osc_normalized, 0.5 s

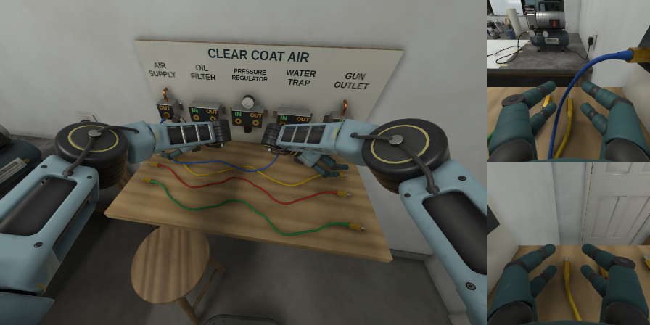R 548 -260 60, -8 -93 -36, -100 8 0, 37, tips 19 -26 131, 19 27 131, -19 27 131, -19 -27 131. L 598 313 62, 10 93 -36, 99 -10 0, 36, tips 19 26 131, 19 -26 131, -19 -27 131, -19 27 131. Base. Head 4 45. Camera 137 5 460, 70 5 -71, 7 -100 0

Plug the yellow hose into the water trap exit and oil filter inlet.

[0.000, 0.003, -0.002, -0.003, 0.002, -0.007, 0.34, 0.000, 0.000, 0.000, 0.000, 0.000, 0.000, 0.000, 0.000, 0.000, 0.000, 0.000, 0.000, 0.001, 0.005, -0.004, 0.002, -0.004, 0.008, 0.34, 0.000, 0.000, 0.000, 0.000, 0.000, 0.000, 0.000, 0.000, 0.000, 0.000, 0.000, 0.000, 0.000, 0.000, 0.000, 0.000, 0.000]
